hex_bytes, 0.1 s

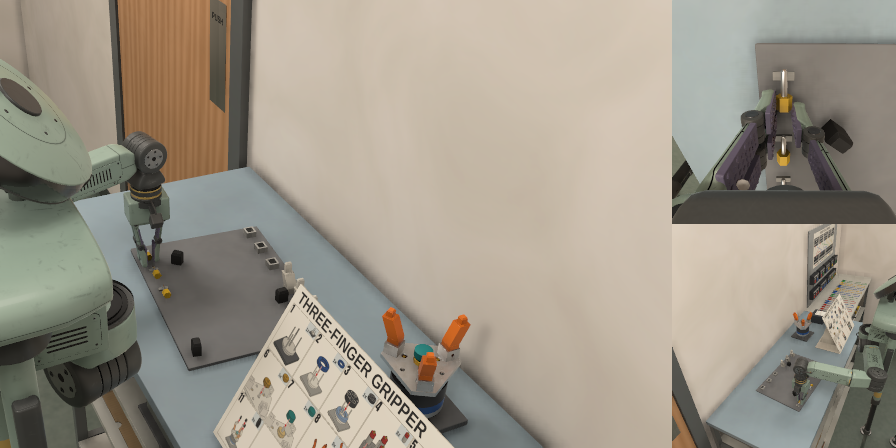R -319 987 1438, 0 100 0, 90 0 45, 14. Base. Camera 1014, 5 52 85, 100 -9 0

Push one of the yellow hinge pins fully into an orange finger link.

8008007B4800800800F06800800800
